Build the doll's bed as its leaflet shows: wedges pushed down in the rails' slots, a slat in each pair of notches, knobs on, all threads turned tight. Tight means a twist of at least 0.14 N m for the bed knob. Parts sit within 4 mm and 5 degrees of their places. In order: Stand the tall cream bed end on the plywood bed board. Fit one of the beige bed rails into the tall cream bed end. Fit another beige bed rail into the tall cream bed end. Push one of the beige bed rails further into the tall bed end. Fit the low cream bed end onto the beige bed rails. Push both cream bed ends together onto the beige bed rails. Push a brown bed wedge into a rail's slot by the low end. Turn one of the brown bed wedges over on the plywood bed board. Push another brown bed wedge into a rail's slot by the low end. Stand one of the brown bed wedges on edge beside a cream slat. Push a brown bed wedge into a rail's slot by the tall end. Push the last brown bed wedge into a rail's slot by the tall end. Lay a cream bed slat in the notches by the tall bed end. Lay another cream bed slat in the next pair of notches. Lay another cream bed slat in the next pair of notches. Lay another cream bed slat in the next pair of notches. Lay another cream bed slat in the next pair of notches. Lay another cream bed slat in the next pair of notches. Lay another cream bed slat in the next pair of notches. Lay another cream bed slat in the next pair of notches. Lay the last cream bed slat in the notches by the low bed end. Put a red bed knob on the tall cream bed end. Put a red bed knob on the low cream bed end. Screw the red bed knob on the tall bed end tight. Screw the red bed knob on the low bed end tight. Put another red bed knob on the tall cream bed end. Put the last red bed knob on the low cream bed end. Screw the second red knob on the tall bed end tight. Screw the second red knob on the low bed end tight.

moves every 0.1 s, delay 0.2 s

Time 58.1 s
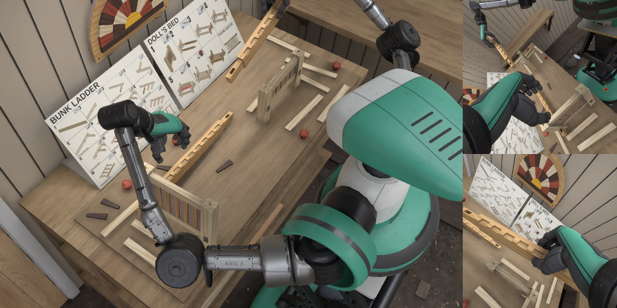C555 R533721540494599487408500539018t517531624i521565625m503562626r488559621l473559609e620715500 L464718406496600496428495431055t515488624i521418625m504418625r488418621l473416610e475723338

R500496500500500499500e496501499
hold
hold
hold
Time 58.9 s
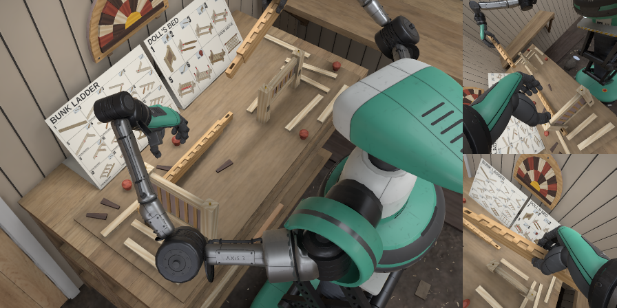C555 R532717541495599487408501540018t517531624i521565625m503562626r488559621l473559609e618712500 L464714407497600495428495431055t515488624i521418625m504418625r488418621l473416610e476717339

R493497459503475492500 L500547499499497501500e503506473
R493498456504473491500 L500548499499497501500e504512480
R494497456504472491500 L501545499499497501500e505515485
R494498456503473491500 L501539500499498502500
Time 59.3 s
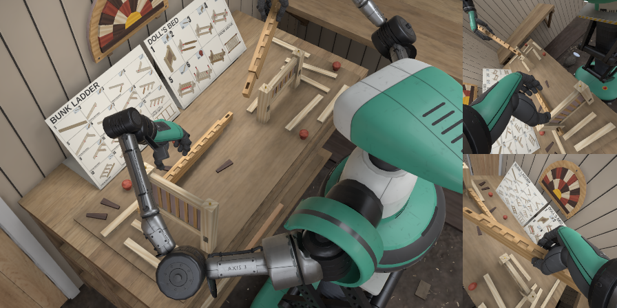C555 R531717527508599491401509512018t517531624i521565625m503562626r488559621l473559609e615712500 L464730407495600494430492429055t515488624i521418625m504418625r488418621l473416610e476719328

R495499457502473492500 L501533500499498502500
R495503458502472493500 L501527500
R495508461502472493500e486496499 L501521500
R496516466501472493500e492495499 L501512499500499500500
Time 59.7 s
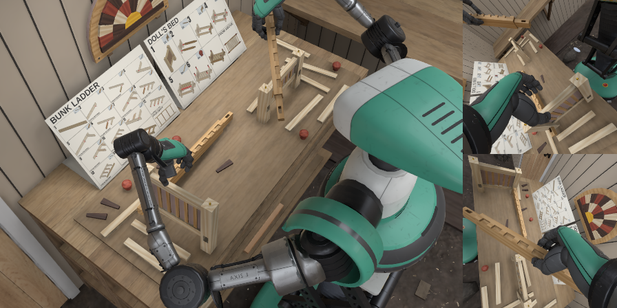C555 R529717509522598503406522473018t517531624i521565625m503562626r488559621l473559609e607711500 L464748407494599492433490427055t515488624i521418625m504418625r488418621l473416610e479725323

R497522471500472494500e494498499
R498529475499472495500e492504499
R498533477499472495500e492505499
R498535479499473494500e490506498
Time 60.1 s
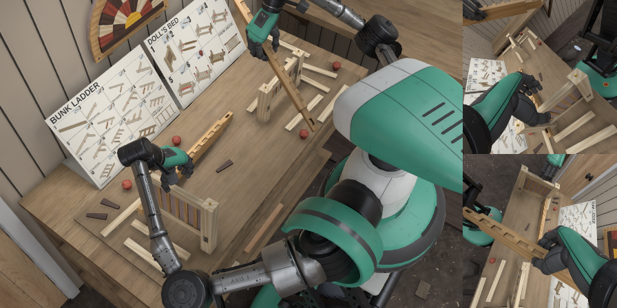C555 R528724495527595516428531438018t517531624i521565625m503562626r488559621l473559609e603710500 L464754406494599491434489426055t515488624i521418625m504418625r488418621l473416610e479727322

R497535479499473495500e488508497
R498536479499472495500e488507497 L500499500
R499537480499472495500e487505497
R499536480498472495500e485506496
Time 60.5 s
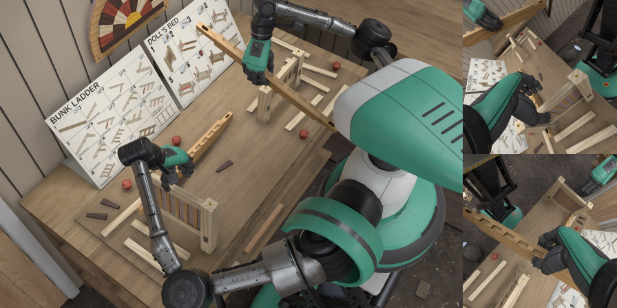C555 R527739486526593526462535414018t517531624i521565625m503562626r488559621l473559609e598713499 L464754407494599491434489426055t515488624i521418625m504418625r488418621l473416610e479727322

R498536480497472494500e483504495
R498536480497472494500e482505494
R498536480496473494500e480505493
R499537480495473494500e479505492
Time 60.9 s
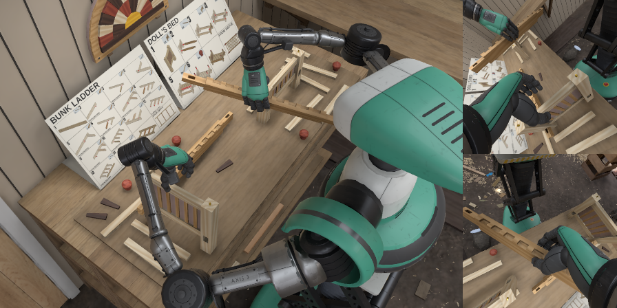C555 R526756478521592534504534406018t517531624i521565625m503562626r488559621l473559609e592716497 L464754407494599491434489426055t515488624i521418625m504418625r488418621l473416610e479727322

R499536480495473493500e477503490
R498535481495473493500e475503488
R498536481494473493500e473504486
R498536481493473492500e472507483
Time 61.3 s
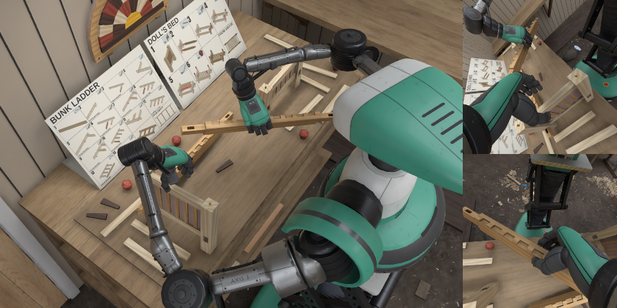C555 R525772469516592536545526414018t517531624i521565625m503562626r488559621l473559609e583718493 L464754407494599491434489426055t515488624i521418625m504418625r488418621l473416610e479727322

R497535481493474491500e469507479
R497534481494475492500e471506478
R498533482494477493500e475511477
R497530484495482494500e479515477
